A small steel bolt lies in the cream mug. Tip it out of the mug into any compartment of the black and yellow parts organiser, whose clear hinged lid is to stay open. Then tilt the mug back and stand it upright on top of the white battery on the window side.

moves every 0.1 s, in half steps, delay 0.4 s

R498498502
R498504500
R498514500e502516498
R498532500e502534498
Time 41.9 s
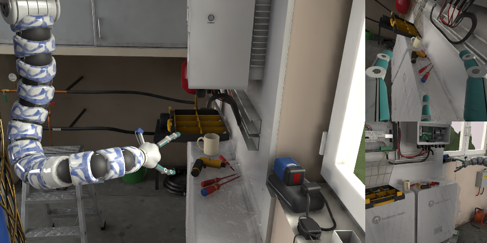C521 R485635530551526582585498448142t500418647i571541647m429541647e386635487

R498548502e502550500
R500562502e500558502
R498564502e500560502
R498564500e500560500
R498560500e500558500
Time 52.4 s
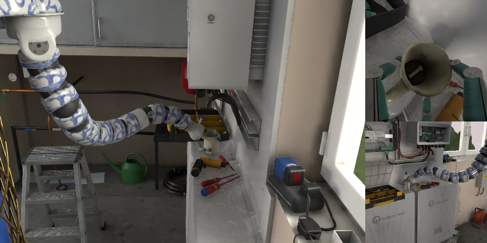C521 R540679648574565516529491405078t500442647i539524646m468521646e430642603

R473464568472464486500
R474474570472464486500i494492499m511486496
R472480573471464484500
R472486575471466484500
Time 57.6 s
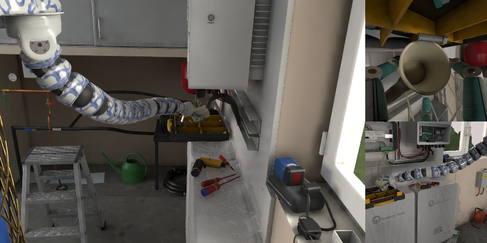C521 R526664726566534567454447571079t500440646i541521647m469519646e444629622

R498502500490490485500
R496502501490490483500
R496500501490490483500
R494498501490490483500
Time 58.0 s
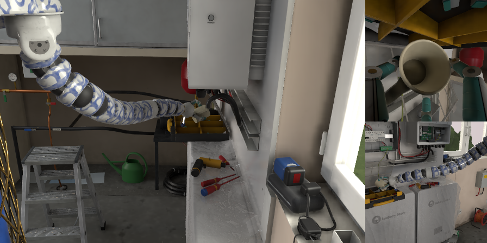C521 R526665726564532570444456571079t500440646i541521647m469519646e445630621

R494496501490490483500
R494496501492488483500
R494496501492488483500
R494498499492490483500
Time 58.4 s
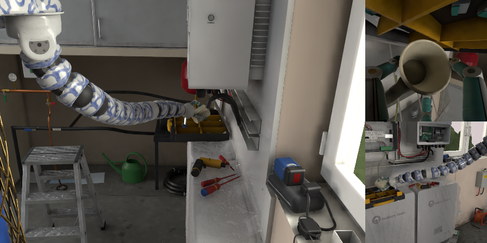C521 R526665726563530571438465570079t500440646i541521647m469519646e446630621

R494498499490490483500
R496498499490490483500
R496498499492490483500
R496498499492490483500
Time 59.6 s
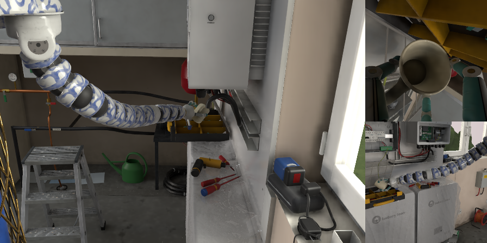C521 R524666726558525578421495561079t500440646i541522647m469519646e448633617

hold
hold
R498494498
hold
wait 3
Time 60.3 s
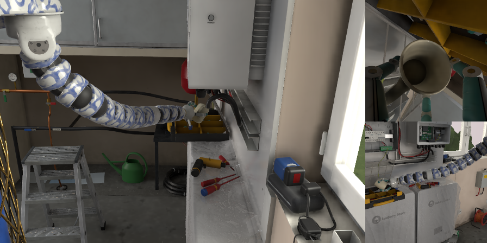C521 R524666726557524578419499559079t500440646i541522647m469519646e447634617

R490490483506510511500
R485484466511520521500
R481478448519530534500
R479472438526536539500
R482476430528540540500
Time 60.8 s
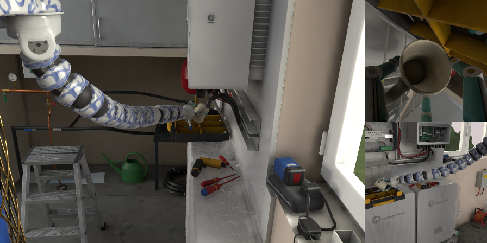C521 R524666726557524578419499559079t500440646i541522647m469519646e448634617

R485474425530542540500
R489478419532542540500t499518499i495494498
R490482415532544540500
R495484408534546538500
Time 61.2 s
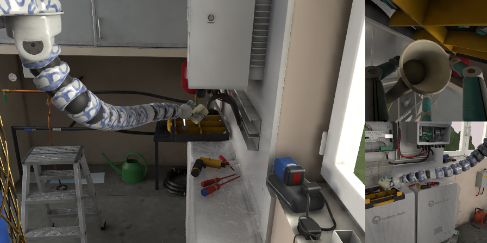C521 R522663718565528571432479570079t500440646i541522647m469519646e440633614

R494490404534548538500
R496488402537548535500
R496490400537548533500
R500492397539550531500
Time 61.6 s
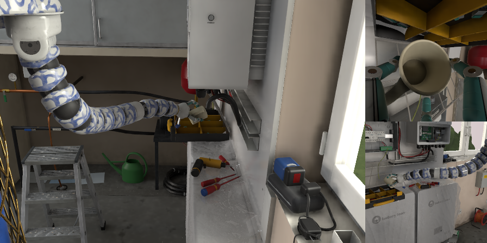C521 R521659703574533559461450577079t500440646i541522646m469519646e423631613

R503490395538550529500
R505492394540550529500e461514495
R509492390540552527500
R508494388540552525500e480524489
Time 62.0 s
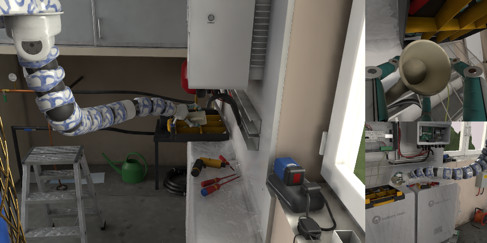C521 R522658686580538546493429570079t500440646i541522646m469519646e412631613

R510490387542554522500e486520488
R512490385543554520500
R514490385543554518500
R515492381543554518500
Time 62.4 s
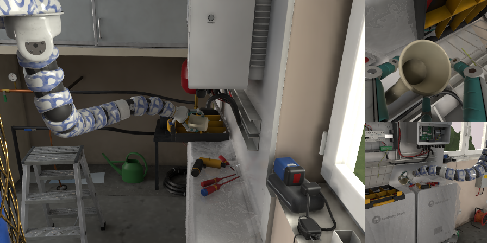C521 R523657670584542534520418553079t500440646i541521646m469519646e407632612

R515492381543554516500
R515492381544554514500
R517492376544554512500
R517492376544556510500e514490488
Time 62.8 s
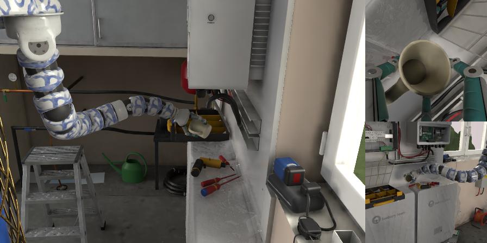C521 R526657649586547519544412519079t500440646i541521646m469519646e404634609

R517490376544556510500
R516490372544556508500
R514492373543556506500
R514494371543556504500
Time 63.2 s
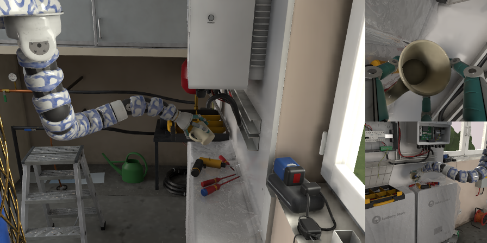C521 R529657629586551506551416483079t500440646i541521646m469519646e405633606

R514494371543558502500
R513492367543558502500e536490481
R513494365542558500500e540488480
R511496361542558498500e543488478
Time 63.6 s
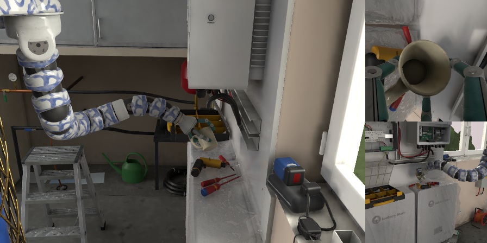C521 R532657610583555494546425452079t500440646i541522646m469519646e407631605

R510496359542558496500
R510496357540558496500
R508498357538556495500
R506502358536554495500
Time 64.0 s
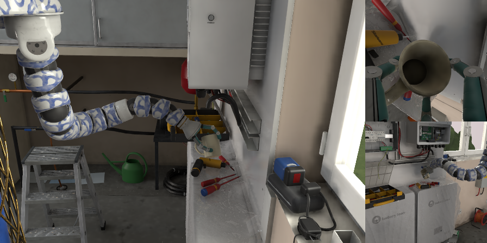C521 R534656588579559482527441424079t500440646i540522646m469519646e413630601

R504508358535552493500
R500512359533550493500e553516446
R498516359531548492500e552522440
R497520361527544492500
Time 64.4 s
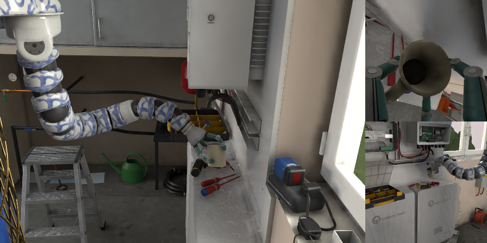C521 R537657564573562472499461408079t500440646i540522646m469519646e420628596

R495528361525542492500
R492542370521536493500
R491556378519532493500
R491566406515524494500
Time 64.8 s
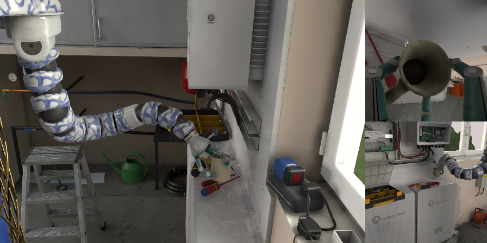C521 R537660541567566465471479407079t500440646i540522646m469519646e428630588

R493572434510516497500
R493568467506508497500
R494562485
R493548495502502500500
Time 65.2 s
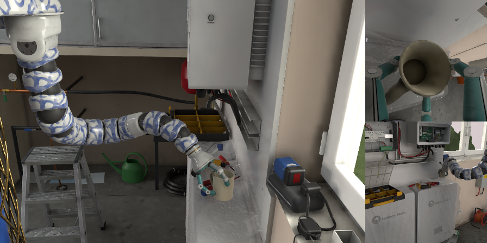C521 R537668519561568460452492413079t500441646i540522646m469519646e434634578

R496536499
R498522500
R498510502
hold
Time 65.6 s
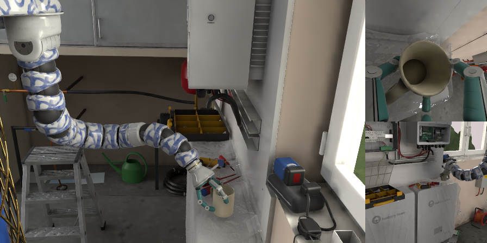C521 R536680513560569459447495415079t500441646i540522646m469519646e434640572

hold
hold
Rt499510500i497497500m506493498
Rt500502500i499499500m501498500
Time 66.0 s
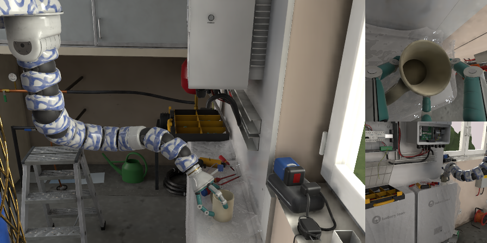C521 R536683513559569459447495416079t500441646i540522646m469519646e434642572

Rt500498500i501501500m498501500
Rt500496500i503502500m496501500
Rt500493500i509505500m489505500
R498498500t500483500i519511500m470515499
Rt500490500i515510500m475513500
Rt500499500i509506500
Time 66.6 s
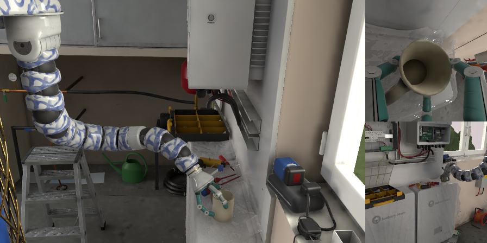C521 R536683513560569459447495416081t500439646i541523646m469521646e434642572

Rt500507501
Rt500505500m494502499
Rm493502499
Rm492503499
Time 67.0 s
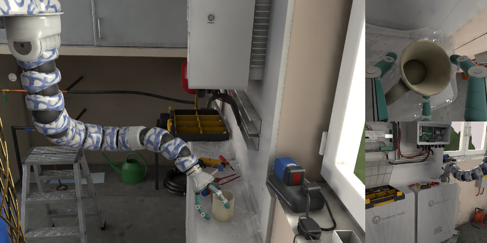C521 R536684513560569459447496415119t500425646i557532647m447532647e434642572

R492492503m491503499
R483476508m490503498
R470454518e480470529
R458430528m496501499
R446410536m502499500
R441400539m504499501
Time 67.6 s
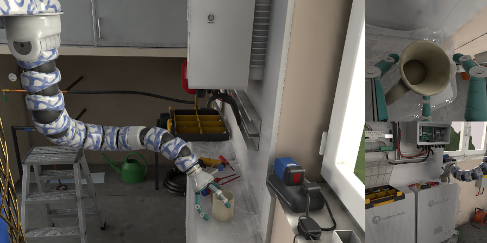C521 R536683513559569459447495415118t500431646i559534647m444533647e434642572

R445410536m504499501
R461438524
hold
hold
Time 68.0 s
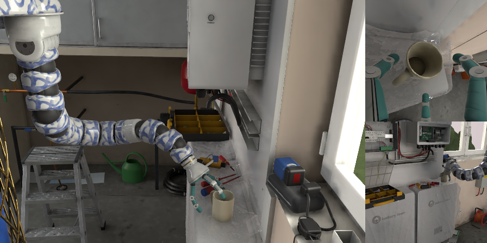C521 R529672518560569459447496415123t500431646i559534647m438535646e428634579

hold
hold
hold
hold
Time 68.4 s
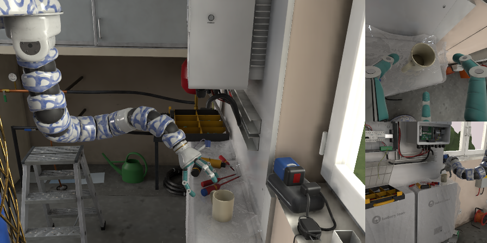C521 R524662521560569459447496415121t500431646i559534647m440534646e425630583

R496498503
hold
hold
hold
hold
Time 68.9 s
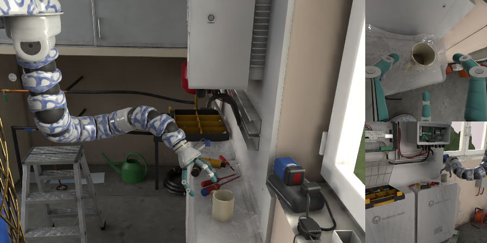C521 R524662521560569459447496415121t500431646i559534647m440534647e425630583

hold
hold
hold
hold
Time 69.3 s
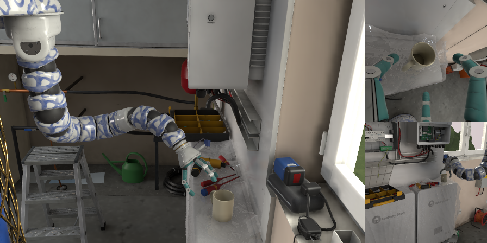C521 R523662522560569459447496415121t500431646i559534647m440534647e425630583

hold
hold
hold
hold
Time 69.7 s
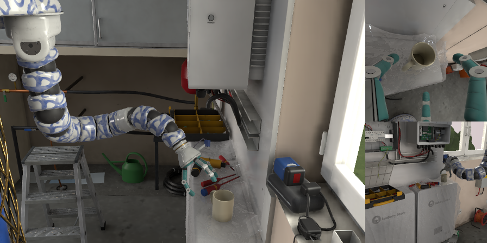C521 R523662522560569459447496415121t500431646i559534647m440534647e425630583

done
